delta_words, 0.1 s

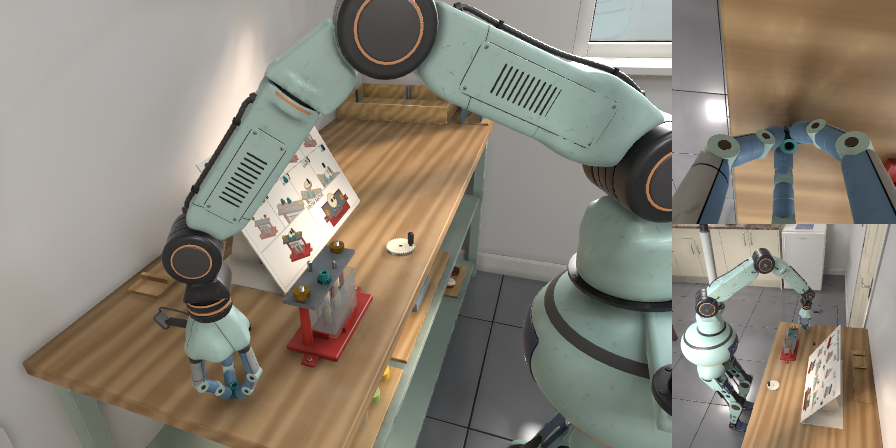R -200 574 542, 1 100 0, 74 0 67, 10, tips 0 -8 146, 13 7 146, -14 8 146. Base. Camera 1421, -3 49 87, 100 7 0

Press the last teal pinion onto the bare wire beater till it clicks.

R right 8 up 31 away 11 close 10t500507497i490496496m509495495 B500500500
